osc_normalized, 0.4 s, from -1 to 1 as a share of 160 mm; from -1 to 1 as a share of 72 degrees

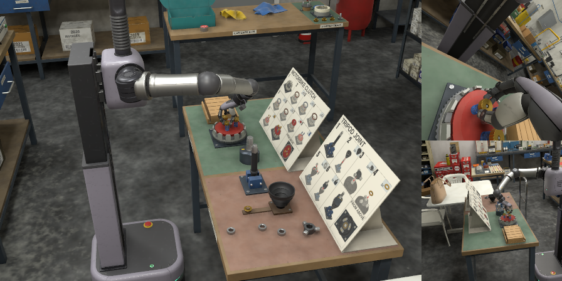R 457 -8 96, -1 0 -100, -84 54 1, 17, tips 14 24 104, 20 53 105, 6 54 106, -9 36 47. Base. Camera 97 -1825 1123, 13 85 -52, 99 -17 -2

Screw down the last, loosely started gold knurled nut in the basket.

[0.000, 0.000, 0.000, 0.000, 0.000, 0.000, 0.91, -0.018, -0.129, 0.045, 0.010, 0.041, 0.014, 0.006, 0.080, 0.033, 0.000, -0.007, 0.007, 0.000, 0.000, 0.000]
